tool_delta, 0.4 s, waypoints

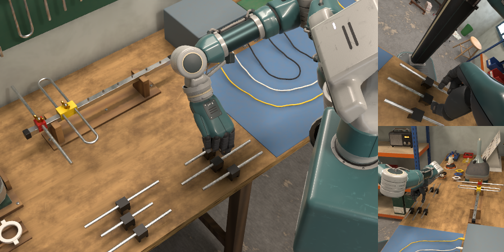R 68 1002 809, -1 100 0, 57 0 -82, 17, tips 15 24 125, 15 69 125, 6 43 74, -10 40 66, -22 39 59. Base. Camera 1086, 0 76 65, 100 0 0

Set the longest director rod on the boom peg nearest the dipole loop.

R499503556500500494499t500499500i501499500m500500500r500500500l500500500 B500500500
